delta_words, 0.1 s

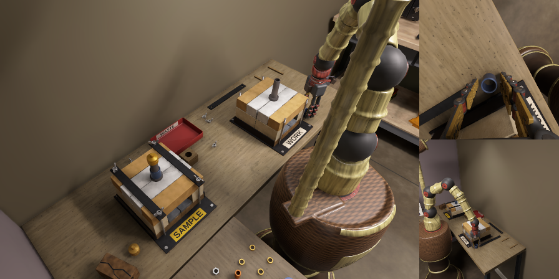R 478 947 1051, -1 100 0, 27 0 -96, 50. Base. Camera 981, 0 74 67, 100 0 0

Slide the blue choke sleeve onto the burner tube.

R right 0 close 27 B500500500
